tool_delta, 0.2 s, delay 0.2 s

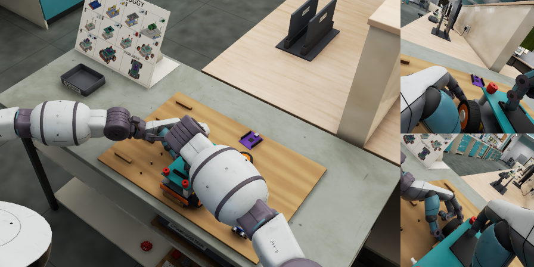R -21 1018 874, 0 100 3, 31 -3 95, 46, tips 22 12 153, 21 102 154, 9 54 91. L -34 1095 966, 68 52 -51, -59 -1 -80, 46, tips 15 -13 153, 21 -106 154, 8 -54 93. Base. Camera 1905, 0 72 69, 100 0 0

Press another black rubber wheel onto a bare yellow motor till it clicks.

R500497514504500499499t500501500i501502501m500500500 L537505483500501498525t519525497i500500500m500500500 B500500500
